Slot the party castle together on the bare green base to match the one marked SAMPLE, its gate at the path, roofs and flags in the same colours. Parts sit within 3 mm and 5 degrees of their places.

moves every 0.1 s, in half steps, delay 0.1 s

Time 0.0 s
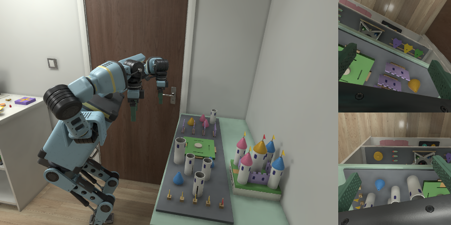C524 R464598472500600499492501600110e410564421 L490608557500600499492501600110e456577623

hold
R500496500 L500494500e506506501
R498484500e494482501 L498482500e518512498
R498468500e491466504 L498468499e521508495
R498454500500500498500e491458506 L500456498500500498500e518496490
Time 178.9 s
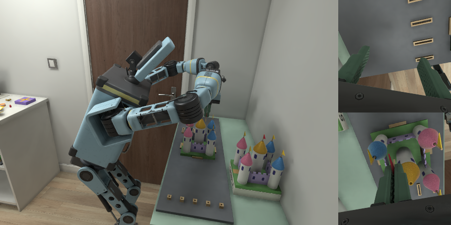C524 R553607509500600500401500515003e522568442 L573612591500600499444499417074e507572628

R494496564
R496508546
R499516526
R500518510
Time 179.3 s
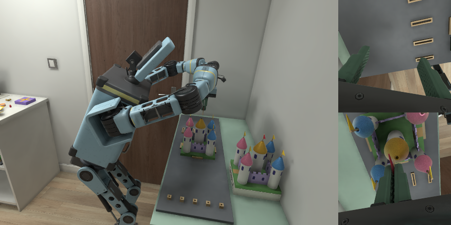C524 R552607521500600499401501515003e523567451 L573612591501600499444499417074e506572628

R500512500
hold
hold
hold
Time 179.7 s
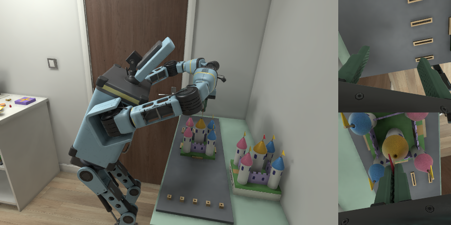C524 R552609522501600499401501515003e523568452 L573612591501600499444499417074e507572628

R498502500
R496506502498502500500
R496510502498504500500
R498512500498504500500
R500510500
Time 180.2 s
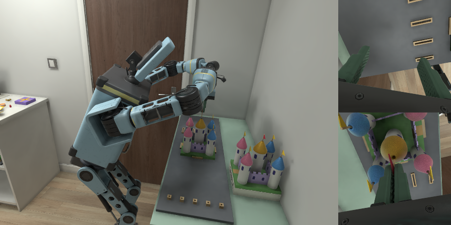C524 R551611522501600498401501517003e523569452 L573612591501600499444499417074e506572628

R500510500
R500510500
R502510498
R500512498
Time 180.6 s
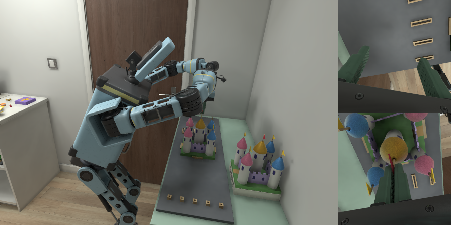C524 R551613522501600498402501517003e524570452 L573612591501600499444499417074e506572628

R500512500
R500510500
R500510500
R500510498
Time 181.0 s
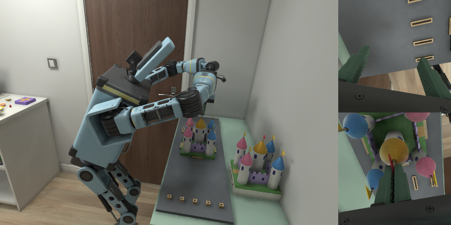C524 R551615522501600498402501517003e524571451 L573612591501600499444499417074e506572628

R500510498
R500508500
hold
R500504500
Re498494500
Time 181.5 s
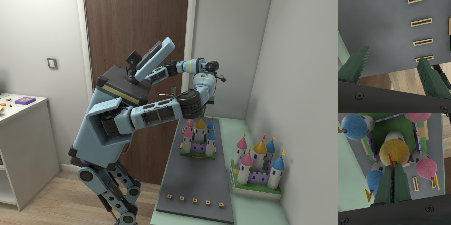C524 R552617522501600498402501517003e525572451 L573612591501600499444499417074e506572628

hold
hold
R500500500
hold
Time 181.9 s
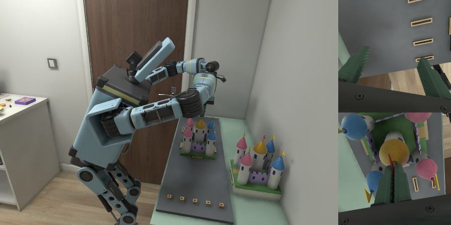C524 R551617522501600498402501517003e524571451 L573612591501600499444499417074e507572628

hold
hold
hold
R500500500
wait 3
R500500500500500500517
hold
hold
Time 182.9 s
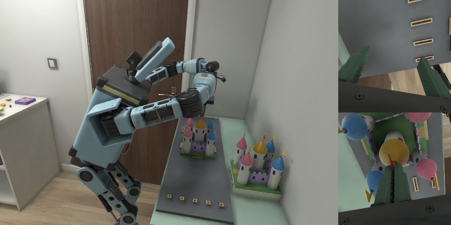C524 R551617522501600498402501517005e524571451 L573612591501600499444499417074e507572628

hold
hold
R500490500
R500476500500500500504
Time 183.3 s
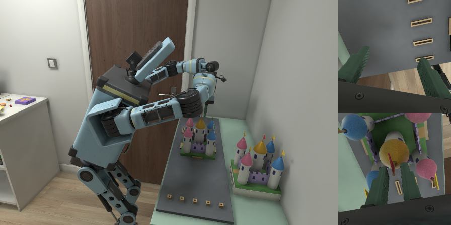C524 R551616522501600498402501517020e524571451 L573612591501600499444499417074e507572628

R498462486
R499454462500500500509
R498462434
R499478410500500500506e485490421
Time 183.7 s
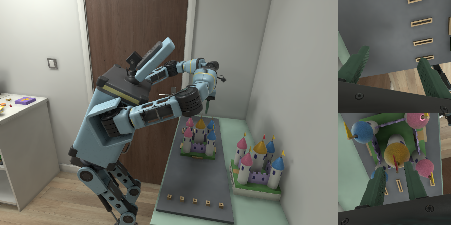C524 R551608516501600498402501517029e523568448 L573612591501600499444499417074e507572628

R499490400e479500407
R497492400500500500505e477502413
R497492410500498500500
R499492422
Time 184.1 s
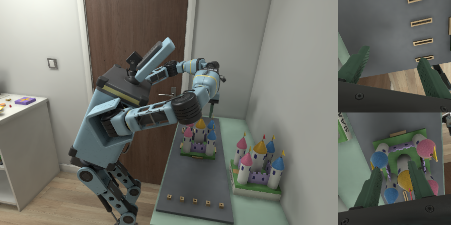C524 R551605492501600498401501517040e517568425 L573612591501600499444499417074e506572628

R498496432500500500500
R500496444500500500504
R499496460
R499498472
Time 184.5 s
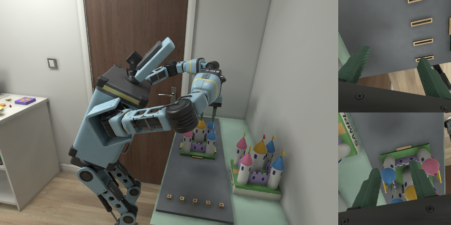C524 R551605481501600499401501516044e514570417 L573612591501600499444499417074e507572628

R501500484
R500500494
hold
hold
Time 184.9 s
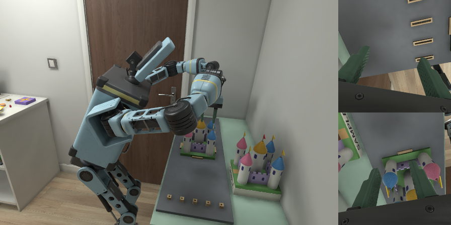C524 R551604478501600499401501516044e513570414 L573612591501600499444499417074e507572628

hold
hold
hold
hold
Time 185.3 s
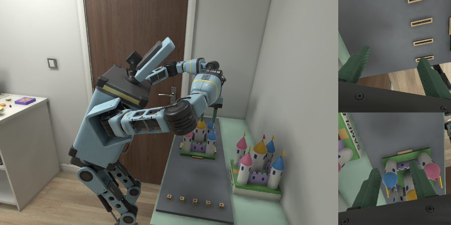C524 R551604478501600498401501516044e513570414 L573612591501600499444499417074e507572628

hold
hold
hold
hold
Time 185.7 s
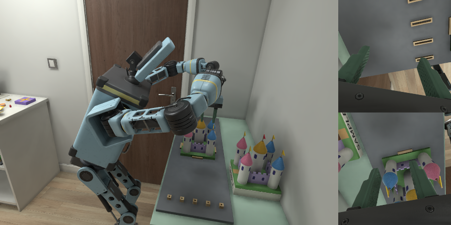C524 R551604478501600498401501516044e513570414 L573612591501600499444499417074e507572628

done
